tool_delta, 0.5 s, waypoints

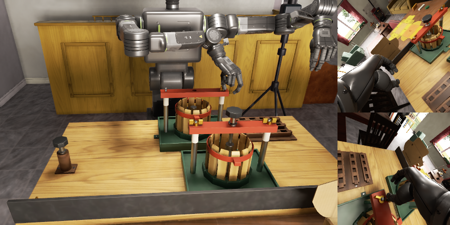R 258 425 1030, 0 100 0, 75 0 -66, 37, tips 17 24 125, 24 75 125, 7 76 126, -10 40 66, -22 39 60. L 549 304 963, 0 100 0, 19 0 98, 19, tips 15 -29 125, 24 -64 126, 7 -64 126, -10 -40 66, -21 -39 60. Base. Camera 674, 0 46 89, 100 0 0

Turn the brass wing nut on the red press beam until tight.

R508471501500500500507t495492500i500500500m500500500r500500500l500500499 L500500500500500500500t500500500i500500500m500500500r500500500l500500500 B500500500
